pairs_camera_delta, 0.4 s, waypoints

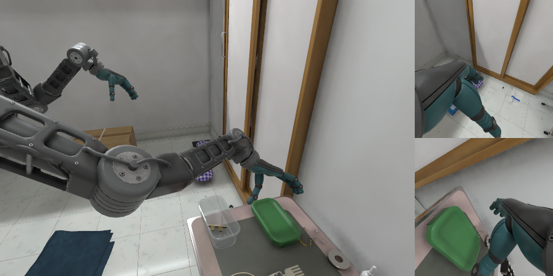R 209 194 653, 18 98 -10, 96 -15 24, 96, tips 14 -35 107, 21 129 108, 4 126 111, -14 127 107. L -360 -178 904, 37 93 5, -54 26 -80, 96, tips 15 12 123, 21 -106 124, 4 -106 125, -13 -107 122. Base. Camera 572, -2 -88 -47

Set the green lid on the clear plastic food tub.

R: position x=+3 y=+17 z=+3 thumb thumb_x=+1 thumb_y=+11 thumb_z=+9 index index_x=+0 index_y=-13 index_z=+10 middle middle_x=+0 middle_y=-8 middle_z=+8 ring ring_x=+2 ring_y=-9 ring_z=+8 | L: position x=+0 y=+0 z=+0 | base forward=+0 left=+0 turn_left=+0.0
